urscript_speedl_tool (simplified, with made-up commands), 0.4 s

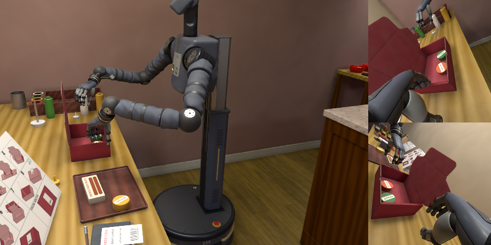R -525 547 1613, -13 93 -35, -32 -38 -87, 36, tips 15 21 124, 21 72 126, 4 73 126, -13 73 121, -27 75 109. L -346 584 1236, -3 100 3, 72 4 -69, 76, tips 15 -2 124, 21 -92 126, 4 -93 125, -12 -93 122, -28 -94 107. Base. Camera 1480, 1 37 93, 100 -2 0

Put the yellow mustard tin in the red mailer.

right: speedl(in_tool([0.000, 0.000, 0.000, 0.00, 0.00, 0.00]), a=5)
right: rq_move(159)
right: set_thumb([0.000, 0.000, 0.000])
right: set_index([0.000, 0.000, 0.000])
right: set_middle([0.000, 0.000, 0.000])
right: set_ring([0.000, 0.000, 0.000])
right: set_little([0.000, 0.000, 0.000])
left: speedl(in_tool([-0.096, 0.223, 0.005, -0.03, -0.01, -0.40]), a=5)
left: rq_move(53)
left: set_thumb([0.000, 0.000, 0.000])
left: set_index([0.000, 0.000, 0.000])
left: set_middle([0.000, 0.000, 0.000])
left: set_ring([0.000, 0.000, 0.000])
left: set_little([0.000, 0.000, 0.000])
set_base([0.000, 0.000, 0.000])
